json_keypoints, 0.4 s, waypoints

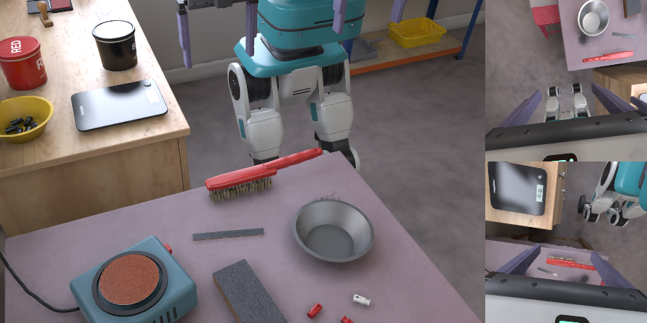R 275 -344 275, 0 0 -100, 0 100 0, 128. L 369 -50 344, 0 0 -100, 0 -100 0, 128. Camera 1120 -616 764, -69 27 -67, 36 93 0
{"right": {"points": [275.4, -343.7, 394.7, 275.4, -417.7, 274.7, 275.4, -269.7, 274.7]}, "left": {"points": [369.4, -50.4, 463.9, 369.4, -124.5, 344.0, 369.2, 23.5, 343.9]}}

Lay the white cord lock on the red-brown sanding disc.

{"right": {"points": [279.1, -345.4, 394.7, 277.3, -417.4, 273.5, 282.4, -269.5, 275.9]}}
